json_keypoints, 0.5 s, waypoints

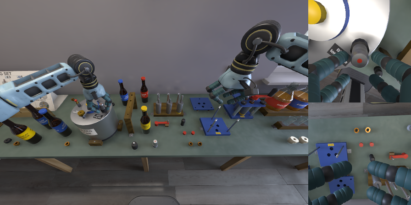R 436 -260 1071, 0 0 -100, 2 100 0, 16, tips 18 -16 109, 19 17 109, -19 16 109, -19 -16 109. L 506 262 965, 0 0 -100, 47 -88 0, 30, tips 18 23 131, 19 -23 131, -19 -22 131, -19 22 131. Base. Head 0 45. Camera 135 0 1370, 70 0 -71, 0 -100 0
{"right": {"points": [436.4, -260.6, 1191.4, 435.7, -278.4, 1071.4, 436.6, -241.9, 1071.5], "thumb": [18.5, -16.0, 109.2], "index": [18.6, 16.7, 108.7], "middle": [-18.6, 16.4, 108.9], "ring": [-18.6, -16.3, 108.8]}, "left": {"points": [505.8, 261.1, 1084.6, 517.8, 239.9, 964.5, 494.3, 283.5, 964.7], "thumb": [18.4, 23.1, 130.9], "index": [18.6, -22.7, 131.3], "middle": [-18.6, -22.0, 131.1], "ring": [-18.6, 21.9, 131.0]}, "base": [0.0, 0.0, 0.000], "head": [-0.001, 0.786]}

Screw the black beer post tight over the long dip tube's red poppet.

{"right": {"points": [436.3, -260.7, 1191.5, 435.7, -278.6, 1071.4, 436.6, -241.8, 1071.6], "thumb": [18.5, -15.9, 109.5], "index": [18.6, 16.6, 108.9], "middle": [-18.6, 16.5, 108.8], "ring": [-18.6, -15.9, 108.1]}, "left": {"points": [525.4, 252.0, 1084.3, 549.7, 257.9, 964.4, 501.5, 247.2, 964.2], "thumb": [18.4, 23.5, 130.9], "index": [18.6, -22.4, 131.2], "middle": [-18.6, -22.0, 131.2], "ring": [-18.6, 21.5, 131.0]}, "base": [0.0, 0.2, 0.000]}
